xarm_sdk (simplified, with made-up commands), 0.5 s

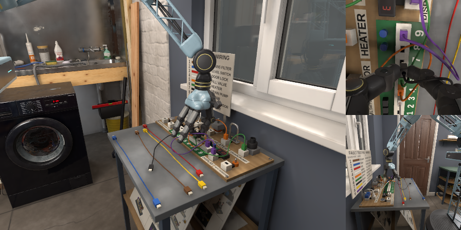R 777 -62 77, -5 0 -100, -100 -5 5, 5, tips 0 -15 175, 30 106 171, 0 14 178, -30 98 175. Base. Camera 354 -707 447, 40 84 -36, 90 -44 -2
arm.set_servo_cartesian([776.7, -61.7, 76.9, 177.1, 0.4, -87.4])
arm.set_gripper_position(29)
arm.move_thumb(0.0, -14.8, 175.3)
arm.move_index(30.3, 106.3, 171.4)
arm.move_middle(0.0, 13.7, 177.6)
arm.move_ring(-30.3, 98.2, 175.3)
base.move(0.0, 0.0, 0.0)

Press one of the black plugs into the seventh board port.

arm.set_servo_cartesian([777.5, -61.8, 56.3, 177.1, 0.6, -87.1])
arm.set_gripper_position(0)
arm.move_thumb(0.0, 6.1, 165.2)
arm.move_index(30.3, 108.6, 170.3)
arm.move_middle(0.0, -17.2, 160.6)
arm.move_ring(-30.3, 98.1, 175.4)
